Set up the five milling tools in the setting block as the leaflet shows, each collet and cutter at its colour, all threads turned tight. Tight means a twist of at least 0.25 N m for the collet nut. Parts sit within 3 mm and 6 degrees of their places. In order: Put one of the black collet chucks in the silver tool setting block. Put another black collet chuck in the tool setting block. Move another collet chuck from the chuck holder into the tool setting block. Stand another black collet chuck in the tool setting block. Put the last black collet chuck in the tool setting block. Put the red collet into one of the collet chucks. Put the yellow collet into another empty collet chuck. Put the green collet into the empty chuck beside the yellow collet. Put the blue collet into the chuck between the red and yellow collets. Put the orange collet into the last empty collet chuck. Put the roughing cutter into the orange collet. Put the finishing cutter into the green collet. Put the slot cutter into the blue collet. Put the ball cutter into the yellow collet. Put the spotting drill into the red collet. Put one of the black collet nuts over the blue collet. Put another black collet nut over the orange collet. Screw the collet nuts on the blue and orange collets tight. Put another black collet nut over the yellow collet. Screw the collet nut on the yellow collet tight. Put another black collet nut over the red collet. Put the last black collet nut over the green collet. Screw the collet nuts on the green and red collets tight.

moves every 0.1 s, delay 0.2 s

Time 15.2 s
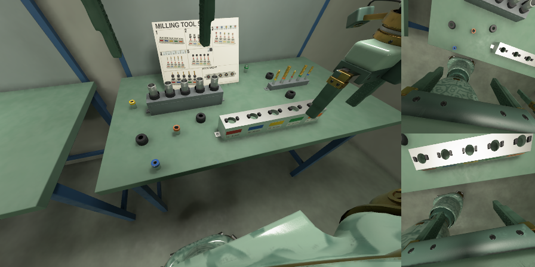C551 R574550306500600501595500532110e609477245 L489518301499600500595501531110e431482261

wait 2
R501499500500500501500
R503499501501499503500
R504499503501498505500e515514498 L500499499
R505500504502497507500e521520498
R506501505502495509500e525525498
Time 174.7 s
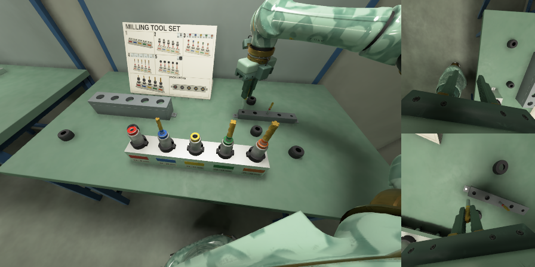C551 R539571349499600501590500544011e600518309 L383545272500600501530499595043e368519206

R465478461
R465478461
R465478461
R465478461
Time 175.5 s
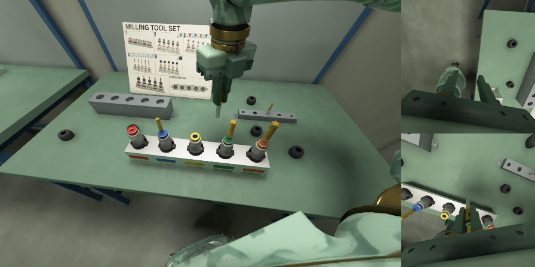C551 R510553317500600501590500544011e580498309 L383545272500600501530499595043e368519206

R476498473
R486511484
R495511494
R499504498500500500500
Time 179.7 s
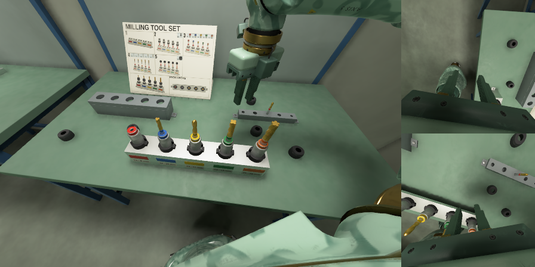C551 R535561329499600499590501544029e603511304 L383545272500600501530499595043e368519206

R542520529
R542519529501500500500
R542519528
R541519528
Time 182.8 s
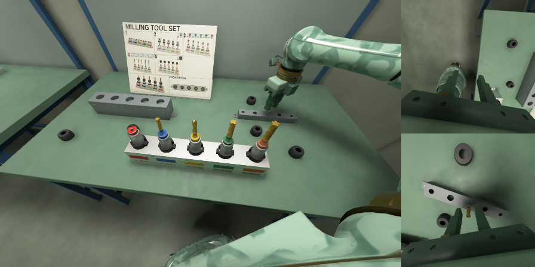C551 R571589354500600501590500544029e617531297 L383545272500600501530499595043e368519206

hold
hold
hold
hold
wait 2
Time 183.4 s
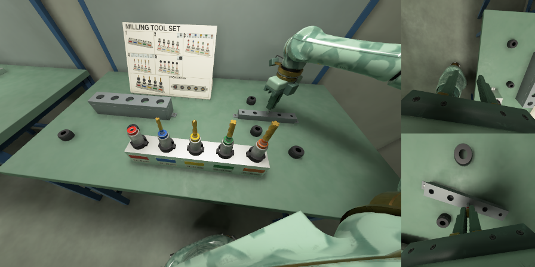C551 R571589354500600501590500544007e617531297 L383545272500600501530499595043e368519206

hold
R500488500
R498476499e498489501
R488467495
R475464490
R462471485
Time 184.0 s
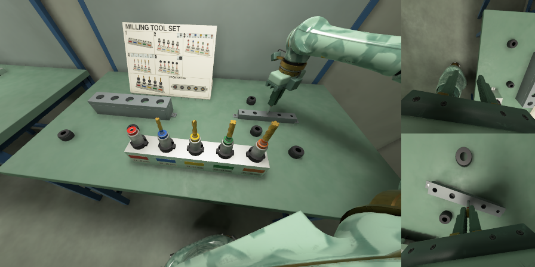C551 R569581353500600501590500544007e616528298 L383545272499600501530499595043e368519206

R453481481
R449486480
R449486480
R449487479
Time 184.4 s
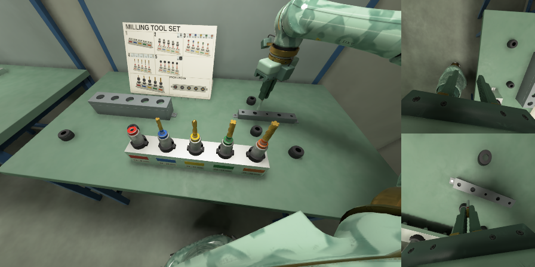C551 R551571347500600501590499544007e609521303 L383545272500600501530499595043e368519206

R448487479
R448486479
R448486479
R448486480
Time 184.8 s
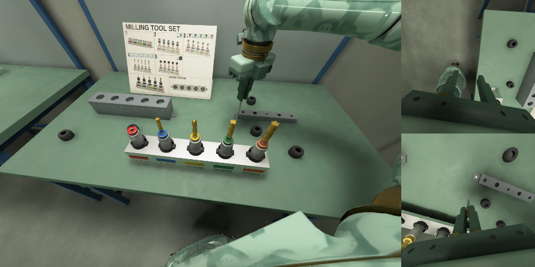C551 R529566338501600501590499544007e596513310 L383545272499600501530499595043e368519206

R448486480
R449486479
R449486479
R448486480
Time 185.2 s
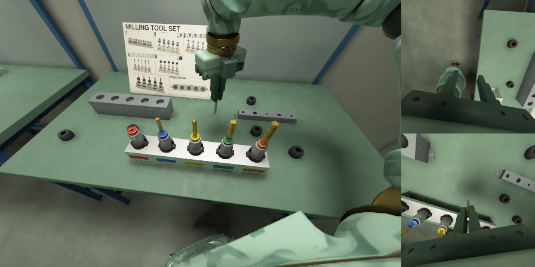C551 R507560330501600501590499544007e578505314 L383545272499600501530499595043e368519206

R448486480
R448487480
R448487480
R448486480
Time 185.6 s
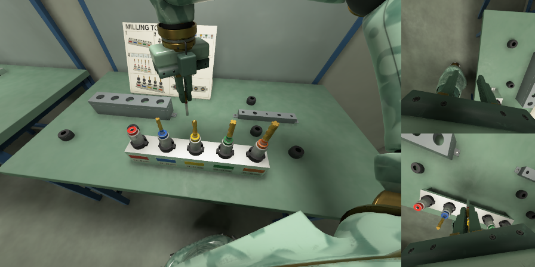C551 R485554321501600501590499544007e557499313 L383545272499600501530499595043e368519206

R448486480
R449488480
R452492481
R465503486e467511492
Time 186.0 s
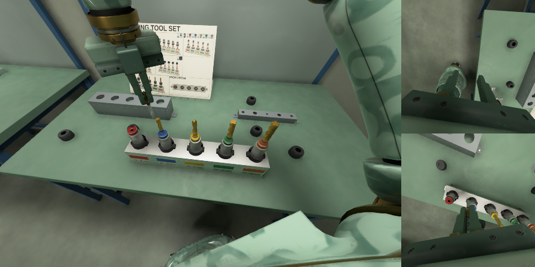C551 R463549313501600501590499544007e535496307 L383545272499600501530499595043e368519206

R481513493e484516502
R494512499
R499505500
hold
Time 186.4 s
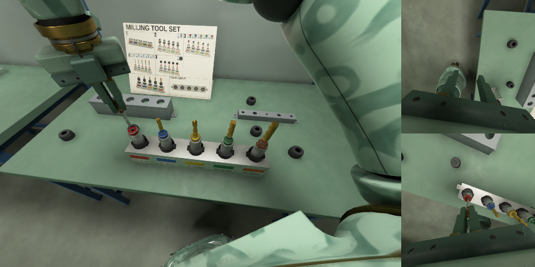C551 R453553309500600501590500544007e525500305 L383545272500600501530499595043e368519206

hold
hold
hold
hold
hold
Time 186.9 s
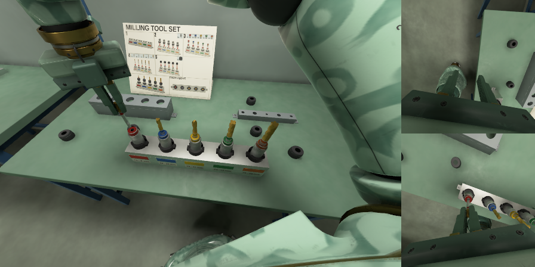C551 R453553309500600501590500544007e526501306 L383545272500600501530499595043e368519207

hold
R501504499
R501509499
R501510500
R500510500499500500500
R500514499
R501518499
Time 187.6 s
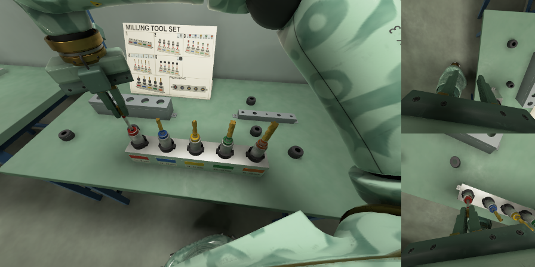C551 R453556309500600501590500544007e526503307 L383545272500600501530499595043e368519206

R501519500
R501517500
R500510499
hold
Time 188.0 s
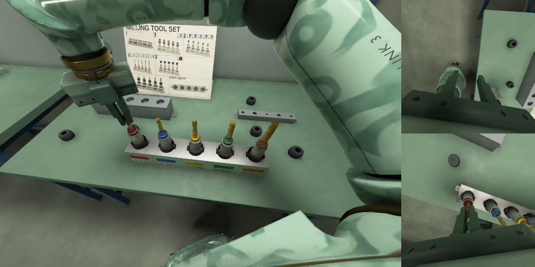C551 R453564309500600500590500544007e526507309 L383545272500600501530499595043e368519207

hold
R500500500500500500518
hold
hold
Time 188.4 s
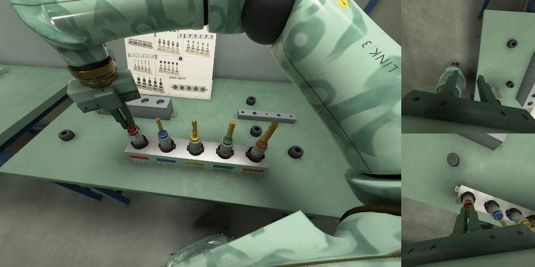C551 R453566309500600500590500544007e525507309 L383545272500600501530499595043e368519207

R501500499
hold
hold
hold
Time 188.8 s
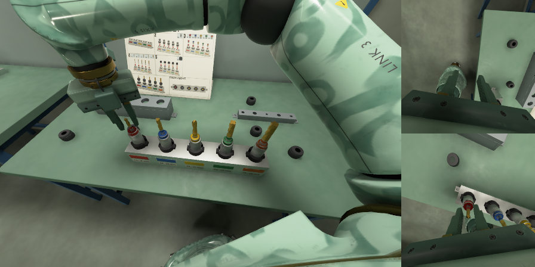C551 R453566309500600500590500544025e526507309 L383545272500600501530499595043e368519207

hold
hold
hold
R501499499
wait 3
R500488500 L507505507500502500519
R501475500 L514512516500504500500
R504460502 L521519526500507500500
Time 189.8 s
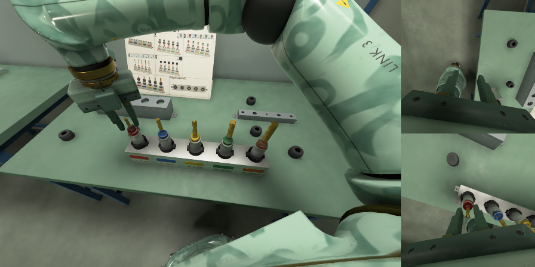C551 R453564309500600500590500544025e526506309 L384546273500600501531499595061e368519208

R508452506 L526525532500509500500
R521460514 L530528536501510500500
R535477523500500500537 L531529538501510500500
R544498528 L532528539501510500500
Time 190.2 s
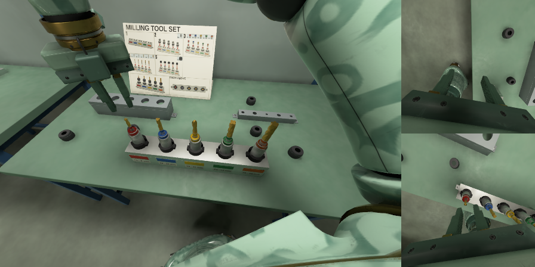C551 R458547312500600500590500544025e530498306 L394556286499600500543500591062e369520220

R546513530 L531528539501511500500
R545521529 L531529538501511500500
R545523529 L531529538501510500500
R545523529 L531528538501510500500
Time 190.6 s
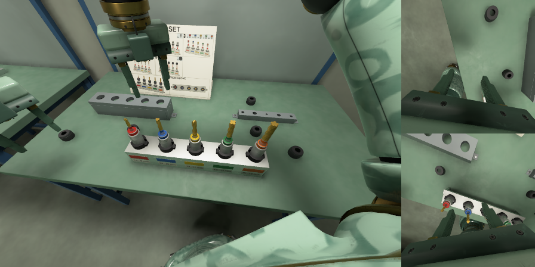C551 R476550324499600501590500544062e548500313 L407569302499600500556500583062e374523238

R545522529 L530528538501511500500
R544522528 L530529538501511500500
R544522528 L530529538501510500500
R545522528 L530529537501510500500
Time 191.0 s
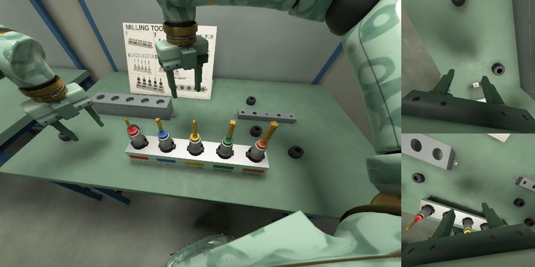C551 R495560337499600500590500544062e565509318 L420581318500600500568500573062e384527255

R545522529 L529527536501510500500e532519533
R544522529 L524522530502508500500
R544521529 L517515521502506500500
R544521528 L508507511
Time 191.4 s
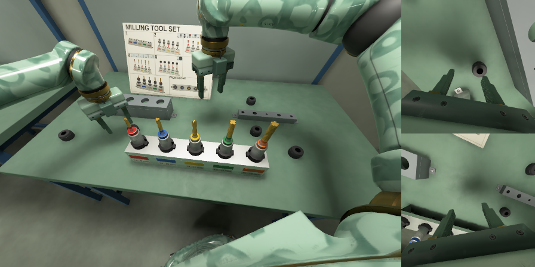C551 R514569349500600500590500544062e579517318 L432592333500600500577500564062e397534269

R544521528
R544522528
R544522528
R544522529
